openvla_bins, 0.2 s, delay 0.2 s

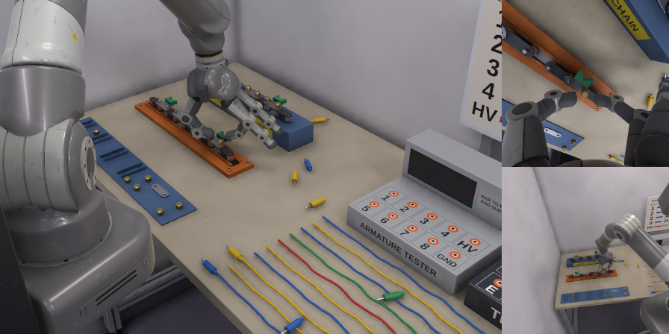R -68 -65 1378, 9 84 53, 96 7 -27, 25, tips 0 -26 158, 30 124 157, 0 23 160, -30 124 157. Camera 1557, -3 -83 -55

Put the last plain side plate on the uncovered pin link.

123 128 122 128 119 122 42 128 128 128 128 128 128 128 128 128 128 128 128
